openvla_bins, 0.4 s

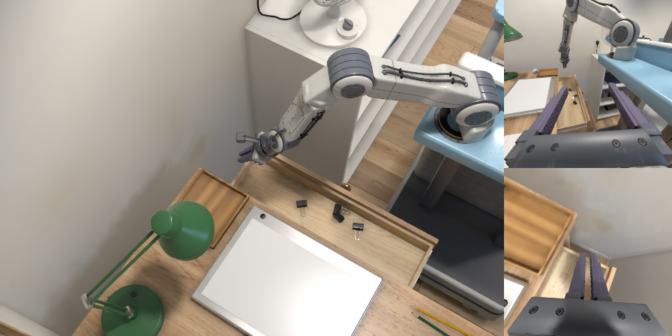R -28 -32 1652, -45 18 87, 23 -92 31, 8. L 612 182 1240, -64 -57 52, 72 -68 15, 80. Camera 1630, -5 -45 -89

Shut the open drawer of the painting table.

161 110 150 118 137 80 28 128 128 128 128 128 128 255
